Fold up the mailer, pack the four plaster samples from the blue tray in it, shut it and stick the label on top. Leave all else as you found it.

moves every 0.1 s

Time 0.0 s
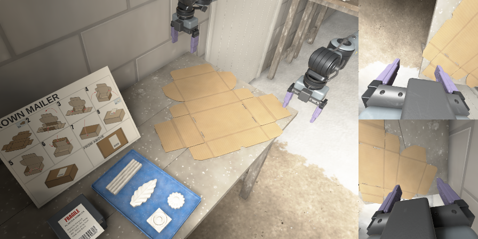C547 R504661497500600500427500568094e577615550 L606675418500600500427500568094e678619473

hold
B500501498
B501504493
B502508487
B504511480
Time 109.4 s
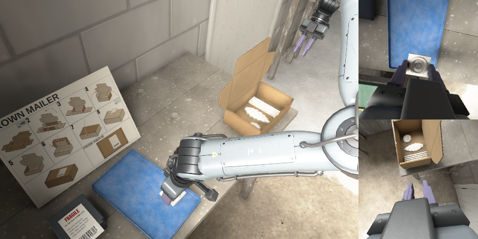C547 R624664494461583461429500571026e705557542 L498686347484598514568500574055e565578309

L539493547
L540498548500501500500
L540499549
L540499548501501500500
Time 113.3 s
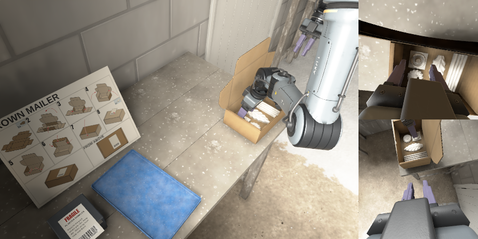C547 R624664494461583461429500571026e705557542 L567699441485598515570500571064e573615349

L501455493500501500470
L494457485504509500500
R499500500500500500508 L487463478508518499500
R497499499 L484474473509523500500e527470452
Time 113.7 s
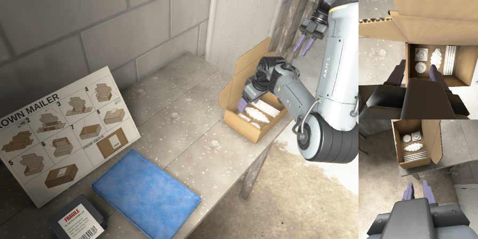C547 R624664494461583461429500571026e705557542 L563682434490596525582494557062e573607335

R495498500 L484484474510523500500e508470461
R492496501 L483488475510523500500e484471468
R488494501 L480488471511526499500e464465469
R484492500499500500500 L477487465513532498500
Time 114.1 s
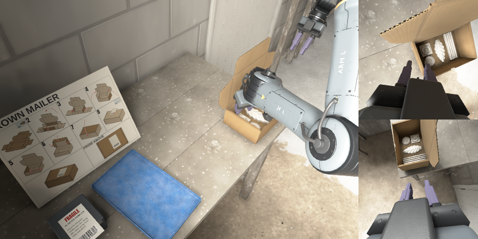C547 R620662494461583461429500571034e704558543 L556676422502591542597488520034e568594320

R479491501498499500500 L471481465515536498500
R477492502 L467475472516537498500
R479493504499500500500 L468472489515536499500
R481496506 L471472508514535499500e446481518
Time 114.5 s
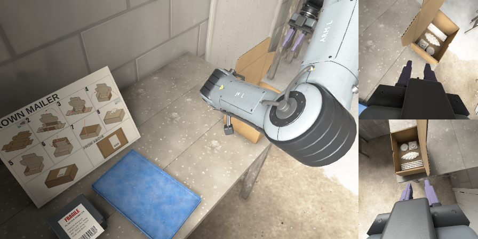C547 R612659495461582459429502570034e698560545 L544667412527581552595488470034e543573314

R482498507499500500500 L474476521514532499500e454499528
R483499507499500500500 L477485524512527499500
R487501506499500499500 L482495524509522499500
R491501505 L486500522505513499500
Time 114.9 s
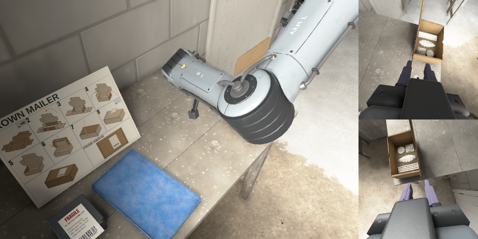C547 R604659498462582458429503570034e693563547 L533660423551571549572496431034e528578327

R492501504 L490502518
R495500501 L495502509500501500500
hold
R500500500
hold
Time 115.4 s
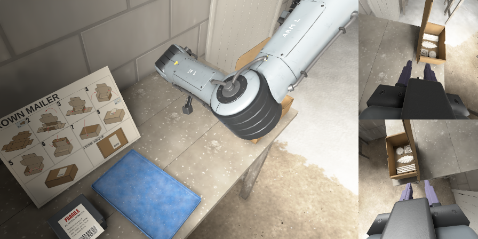C547 R602659499462582458429503570034e691564547 L531660426552571548571496430034e526582332

hold
hold
R493513493499499501500e487507502 L508511507500499500500
R487525487e478517501 L517522514
R487526486e479521498 L518523515500499500500
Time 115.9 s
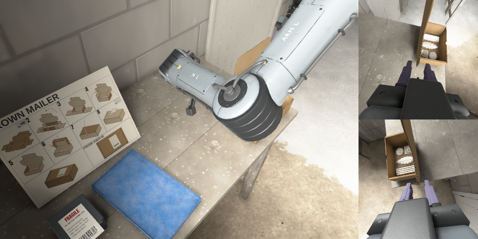C547 R599664496462581456428503569034e686567547 L535665429552571549571496430034e528586334

R490521488500500500466 L513518512500499500466
R494512493 L507511506
hold
hold
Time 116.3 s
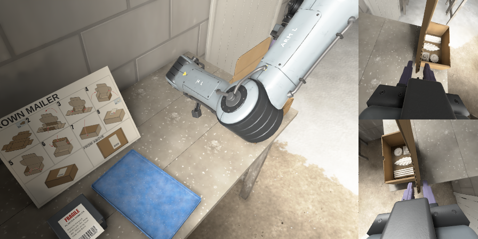C547 R597670493462581456428503569019e682572546 L539670433551570549572496431023e530591337

hold
hold
R501500500500502500500 L500500500500498501500
R503500496500512499500 L504500497500489501500
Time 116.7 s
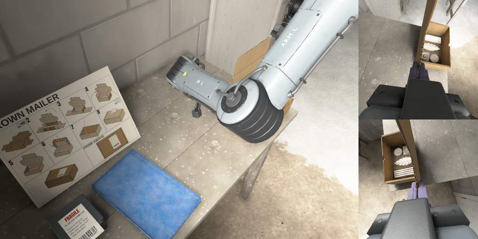C547 R597670493461581457429503570006e682572546 L538670433550571550573496432006e530591336

R507500491500523499500 L509500494500477501500
R509500485501532499500 L515500491499468501500e525477458
R507499482501538500500 L518500493499462501500e525473460
R504499481501537501500 L519499496501463501500
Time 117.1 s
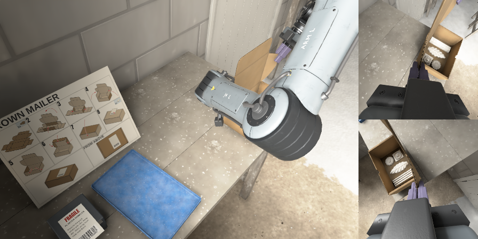C547 R600670489450583475459503591006e692575541 L542670430528572563592497462006e540582321

R502500481502533502500 L520500498503467502500
R501500483503530503500 L518501499503469503500
R500501483503529503500e504546459 L516501499503470503500
R499501483502530504500e506554441 L516502501503470503500
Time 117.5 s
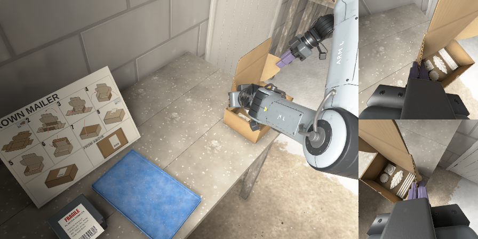C547 R601670481442581507512500599006e695590529 L550670429488570571599500516006e565584313

R499502483502530504500e506557424 L517503502503469502500
R499503484503531504500e503553410 L517503502504469502500e570517518
R497503483503534505500e500543394 L517504504505467502500e569517528
R496504482503535506500e497529387 L517505505506466503500e575515540
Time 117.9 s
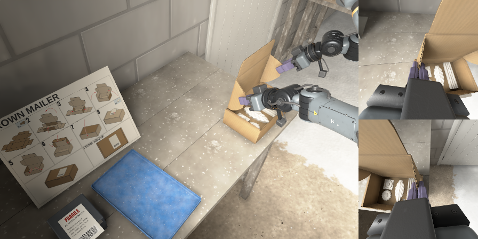C547 R599671474446576536556501583006e697611492 L557671430455564562581500559006e596591320

R505509485508524510500e504510413 L518509500510477508500
R511513487514509514500e512496447 L516514494514491514500
R512516487517501517500e512492464 L513517490517498517500
R510517487517500517500e504494464 L511518490517500517500
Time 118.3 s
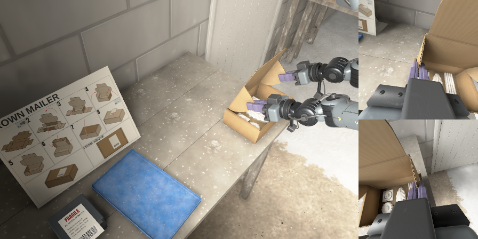C547 R603676468442557559572501569006e700612465 L563676427432541561566499575006e611595330

R509517489515500516500e495497462 L510518492516501516500
R507516491514500515500e487498462 L508517494514500514500
R505514493512499513500e482499465 L506515496511500512500
R503512495509499509500e481499471 L505512498509500509500
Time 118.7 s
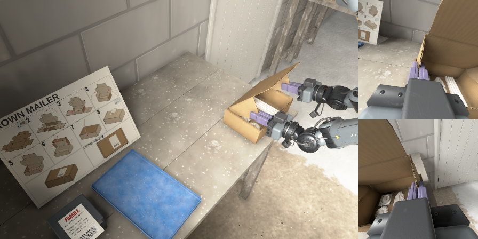C547 R606682465433531568572503570006e695611449 L566682424427515567567498574006e614602343

R502507497505500505500 L503507499505500505500
L501503500
hold
R500500499
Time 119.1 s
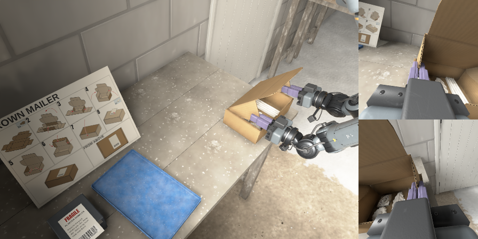C547 R607685464431522569571503570006e692611444 L567685424426505567567498574006e615605348

R500500499500500500514
hold
hold
hold
hold
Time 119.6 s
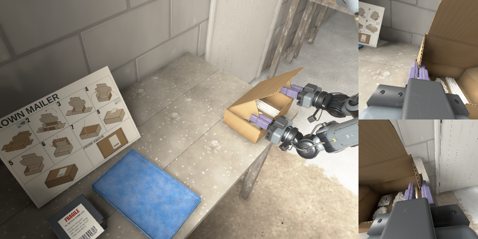C547 R607685464431522569571503570020e691611444 L567685424426505567567498574006e615605348

hold
R501500500
R506498495e506496495
R512496489e511491489
R515495485e510489487
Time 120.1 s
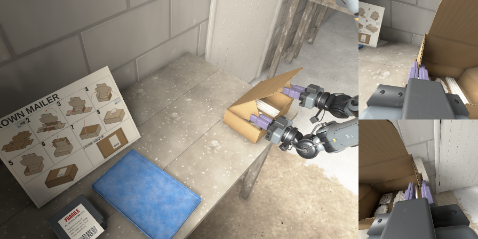C547 R609684461431522569571503570020e694610441 L567685424426505567567498574006e615605348

R516495487500499499500e512489490
R521492502500493496500e535488515
R526487518500485492500e556485548
R522480528501479489500e563477569
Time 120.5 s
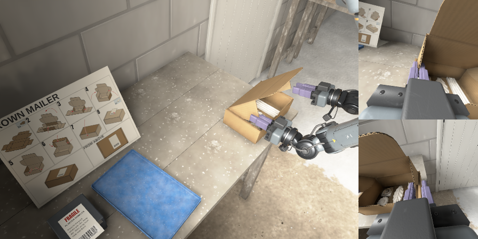C547 R618680462426527561563499577020e708604449 L567685423426506567567498574006e615605348

R511473527501474487500e559467574
R504468524500471485540e550457575
R499461524500468483540e540448578
R491456521500464482540e525446580
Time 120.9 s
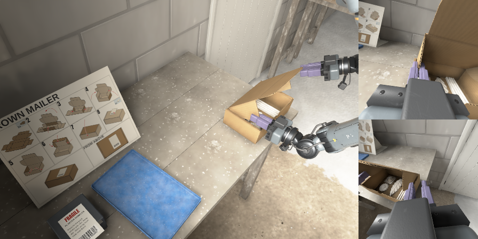C547 R621667473415546527525488596020e730586481 L567685424426506567567498574006e615605348

R473456505500461482540e503463577
R460461488500462482540
R461474480501469484535
R468487479501476487500
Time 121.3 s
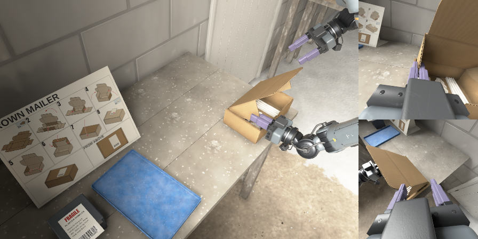C547 R609651471425565487473488595064e726579508 L567685424426506567567498574006e615605348

R470494479500480489500
R469496478499481490500
R466500474499480489500
R463503469500479489500
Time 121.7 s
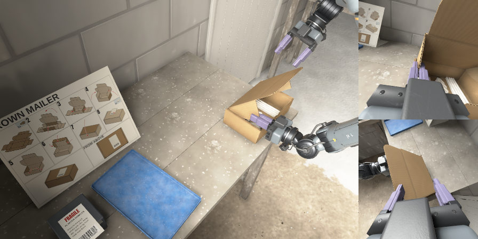C547 R595649460447577465440495580078e703598513 L567685424426505567567498574006e615605348

R462504468500483491500
R466504470500492494500
R478506474500498498500
R497509480
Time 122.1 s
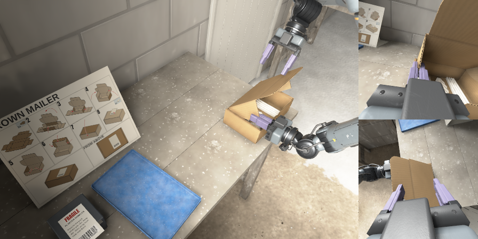C547 R581651447460582459428499569078e675611510 L567685423426505567567498574006e615605348

R510513485501500501500
R512517488503500503500
R510520490503500503500
R508523492502500502500
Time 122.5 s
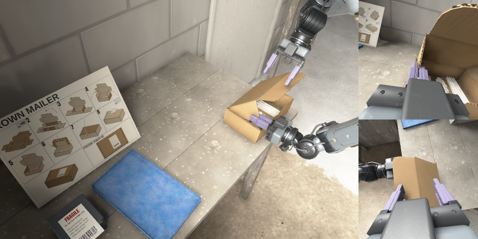C547 R585656442458582461428496569078e684612505 L568685424426506567567498574006e615605348

R505525495501501502500
R502525497
R499524501501500501500
R494521505
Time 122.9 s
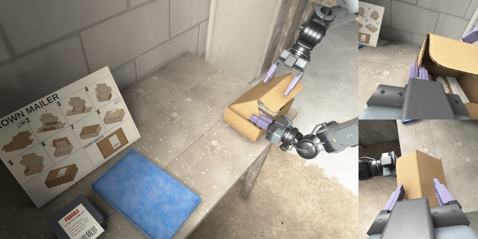C547 R587667440456581462428494569078e688611503 L568685424426506567567498574006e615605348

R491517508
R490513508
R491508508
R495505505
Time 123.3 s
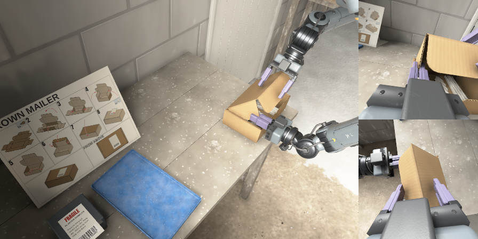C547 R584673443456581462428494569078e685612503 L567685424426506567567498574006e615605348

R499499501
R505493495
R508487492500501500500
R508484492499501499500
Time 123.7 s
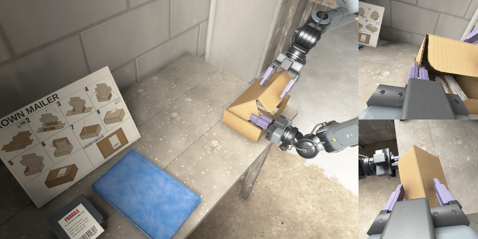C547 R586670441456581462428494569078e687612503 L567685424426506567567498574006e615605348

R505484494499500499500
R502487497
R501491499
R500495500
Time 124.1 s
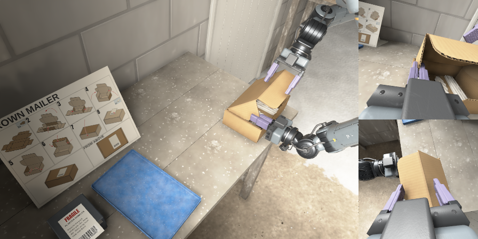C547 R588664440457581461428495569078e688611503 L567685424426506567567498574006e615605348

hold
hold
L500500500500500500512
hold
hold
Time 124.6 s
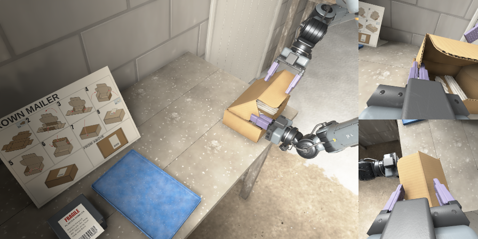C547 R588664440457581461428495569078e688611503 L567685424426506567567498574006e615605348

hold
L501500500
L507500496500498500500
L515499490500496500500
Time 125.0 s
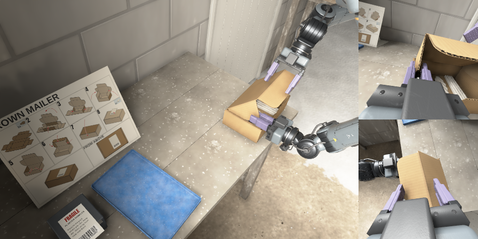C547 R587664440457581461428495569078e688611503 L568685423425506566566498575018e616604349

L519499488500495500500
L517498487500495500500
L501496483
L482493478
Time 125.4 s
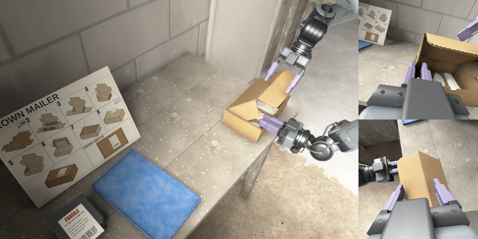C547 R588664440457581461428495569078e687611503 L574684417422506562562498579018e622601350

L467493481493508499500
L464494490485517497500
L463496499480523496482e434480434
L461498513478527496500e423479447
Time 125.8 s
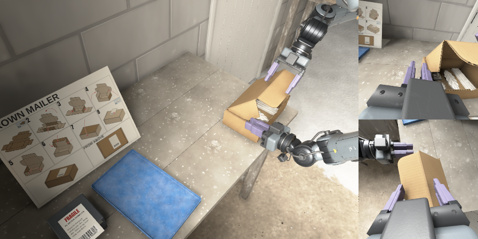C547 R588664440457581461428495569078e688611503 L559682412436521574577509563018e602595326

L461500525476530495500
L462501533474531495500
L469503537474531495500
L480506541475531495500
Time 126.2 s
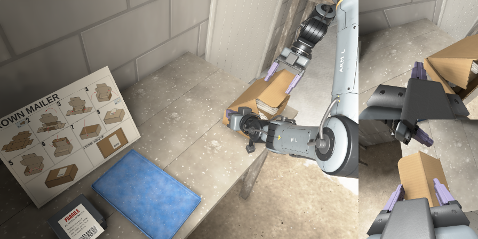C547 R588664440457581461428495569078e688611503 L543682425476554580597518517000e564589317

L491509543475529495500
L499509542476527495500
L505509541478526495500
L509511540478526495500
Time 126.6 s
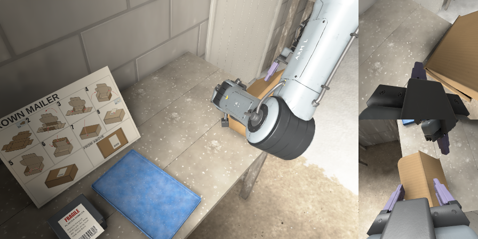C547 R588664440457581461428495569078e688611503 L542685441506578563596511476000e541596334

L514514540477526495500
L518516539478525496500
L524520537482520496500
L528523533487514497500
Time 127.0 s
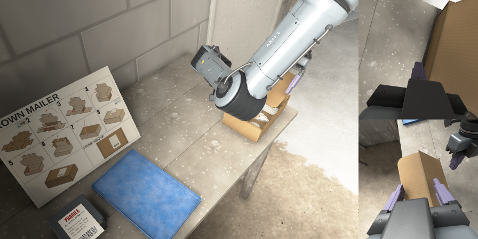C547 R587664440457581461428495569078e688611503 L549693458529592525579491440000e533608369

L528522526494507498500
L524518516498502499500
L520512501
L516506494
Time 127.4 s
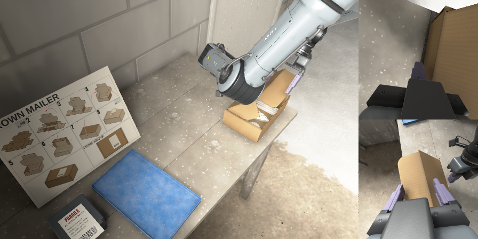C547 R588664440457581461428495569078e688611503 L559701465533593518575486435000e537612382

L511502491
R499502501500499500500 L506500495
R497507505500495500500
R496512509500492500500
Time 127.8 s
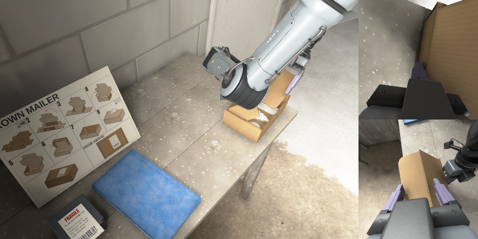C547 R588664440458581460427495568078e686611504 L562702463532593518575486435000e538612380

R494514509
R494514507501498500490
R493513506
R493512506502500502482
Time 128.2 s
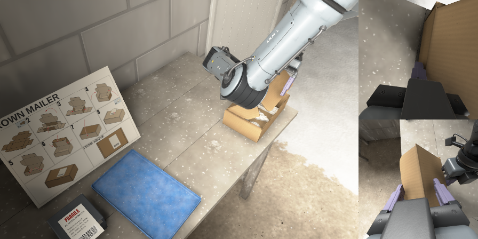C547 R585671443461582458422495563076e683612505 L562702463532593518575486435000e538612380

R495510504505501507500
R499511501509500511494
R502512498511500513500
R504513497511501513500
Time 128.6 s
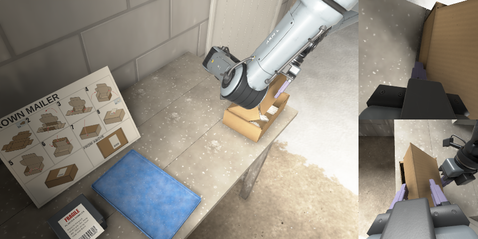C547 R584675444449579466424478562058e689611503 L562702463532593518575486435000e538612380

R506514496511501513500
R507515496511501512500
R507516496510501512500
R506516497510500511500
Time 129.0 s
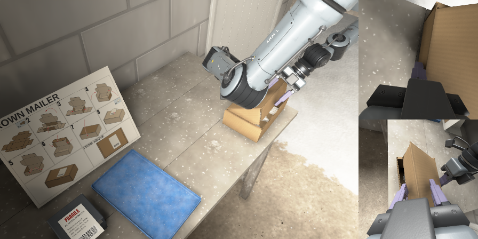C547 R586681442435573478431455557059e695611498 L562702463532593518575486435000e538612380

R505514498509500509500
R504511498507501507500
R503507499504501504500
hold
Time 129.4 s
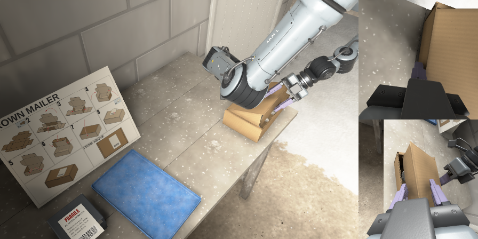C547 R588686441427567485437443552059e696612493 L562702463532593518575486435000e538612380

hold
R503502498491500490507
R506502495484500481500
R505502496483500478500
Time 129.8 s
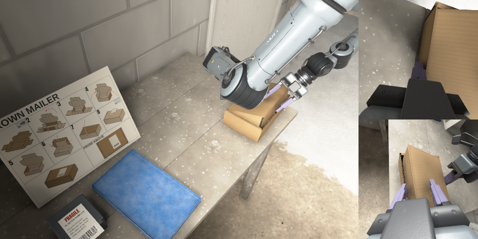C547 R589686440436574477430458558059e695611496 L562702463532593518575486435000e538612380

R505505496483499479500
R503506497484499481500
R503507499486500482500
R502508499488500484500
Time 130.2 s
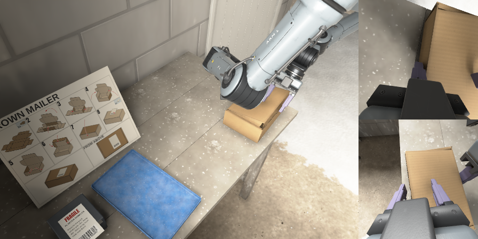C547 R590688439458581459423493564066e687613500 L562702463532593518575486435000e538612380

R501509500490499487500
R501508500493499491500
R501506500496500495500
hold
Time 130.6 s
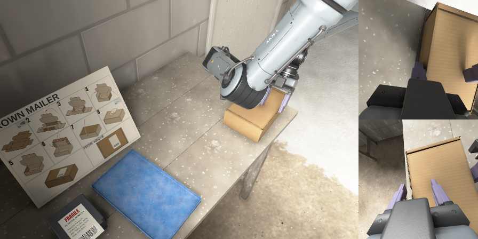C547 R590691439469581450423510563066e680615500 L562702463532593518575486435000e538612380

R501502499
hold
hold
R502494500500500499460 L495491501
R502485504500501499460 L489481500
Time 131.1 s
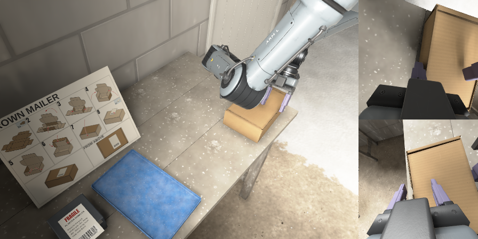C547 R591689439470581450423510563066e680615500 L561699463532593518575486435000e538612380

R498475520500507500460 L482467493
R496469535501514500500 L480456483
R496467542501518499460 L478452477501500501500e477482473
R496466543501518499460 L475453474503500502500e465470467
